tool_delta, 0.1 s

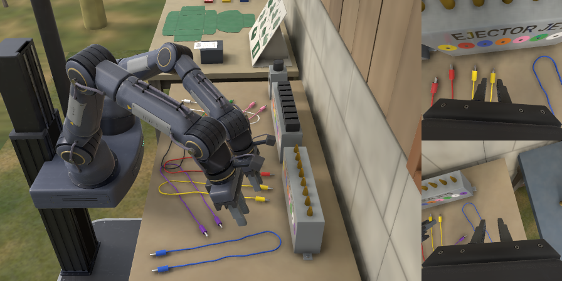R 41 714 688, 34 94 -6, -20 0 -98, 27. L 104 876 971, 32 94 -7, -23 1 -97, 22. Base. Camera 1741, -3 59 81, 100 4 0

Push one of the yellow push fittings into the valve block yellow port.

R500500500 L502504506499501500500 B500500500
